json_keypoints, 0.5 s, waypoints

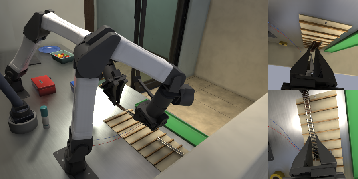R 316 -301 90, -2 39 -92, 100 2 -1, 15. L 316 -173 84, -2 -67 -74, 100 -2 0, 15. Camera -151 -764 574, 60 63 -49, 75 -66 7
{"right": {"points": [319.0, -347.2, 200.3, 298.9, -301.2, 89.9, 334.0, -300.5, 89.4]}, "left": {"points": [317.7, -92.5, 172.9, 333.4, -173.7, 84.2, 298.4, -173.1, 84.3]}}

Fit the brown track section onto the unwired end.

{"right": {"points": [320.0, -344.0, 201.5, 302.5, -297.9, 91.1, 332.7, -297.4, 90.7]}, "left": {"points": [306.3, -78.6, 175.2, 322.7, -159.4, 86.6, 291.5, -159.7, 86.6]}}
